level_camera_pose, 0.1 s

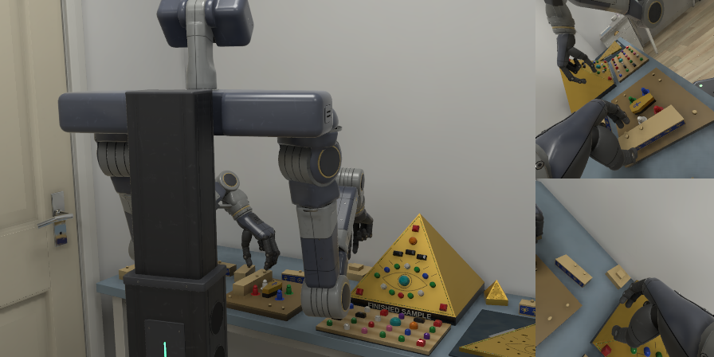R 207 492 1618, 0 100 0, 30 0 95, 40, tips 15 19 125, 23 74 125, 7 74 125, -10 40 66, -21 39 59. L -34 547 1699, 1 100 -1, -87 1 50, 43, tips 15 -18 125, 24 -76 126, 7 -76 125, -10 -40 66, -21 -39 60. Base. Camera 1423, 0 18 98, 100 2 0
R552623655500600500530500595040t500500500i500500500m500500500r500500500l500500500 L491637675501600499413501550043t500500500i500500500m500500500r500500500l500500500 B500500500

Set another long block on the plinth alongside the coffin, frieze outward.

Rl499500499 L488635676501600499407501538043t500501500i500501500l501500500
